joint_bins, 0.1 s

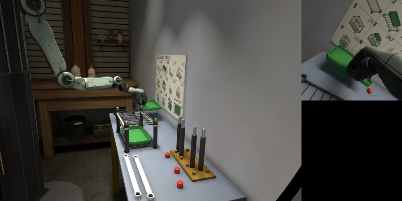R joints -42 13 77 -28 -39 35, 597 401 109, 30 12 -95, 88 34 33, 0, tips 19 48 148, 30 64 150, 8 64 150, -13 51 67. Torso joints 759. Base. Camera 803 -1016 476, -9 97 -23, 99 10 2

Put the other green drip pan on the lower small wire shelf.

132 122 147 138 118 115 0 128 128 128 128 128 128 128 128 128 128 128 128 128 128 128 128
